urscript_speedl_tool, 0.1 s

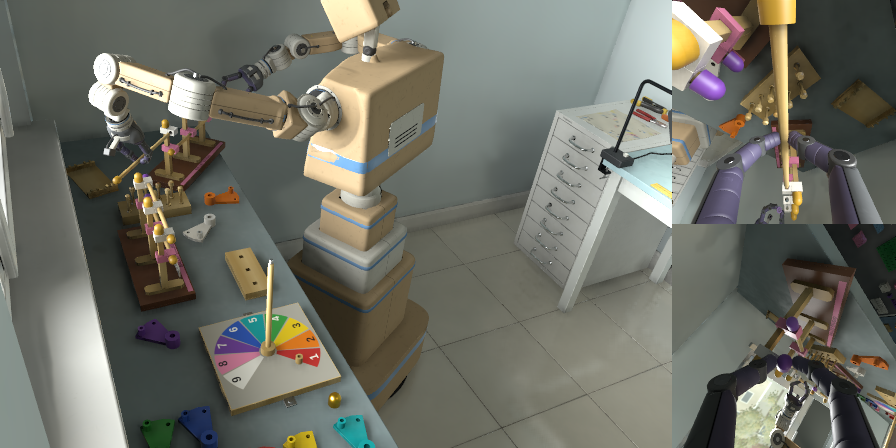R -291 871 1875, -72 44 -54, 69 54 -49, 15, tips 0 -16 146, 0 16 147. L -449 862 1432, 10 91 40, -97 0 26, 5, tips 0 11 145, 0 -10 146. Base. Camera 1051, 5 58 81, 100 -9 0

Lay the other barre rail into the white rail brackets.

speedl(in_tool([0.039, -0.085, 0.019, 0.32, 0.13, -1.32]), a=5) # right
rq_move(254) # right
set_thumb([0.000, 0.000, 0.000]) # right
set_index([0.000, 0.000, 0.000]) # right
speedl(in_tool([0.000, 0.000, 0.000, 0.00, 0.00, 0.00]), a=5) # left
rq_move(255) # left
set_thumb([0.000, 0.000, 0.000]) # left
set_index([0.000, 0.000, 0.000]) # left
set_base([0.000, 0.000, 0.00])
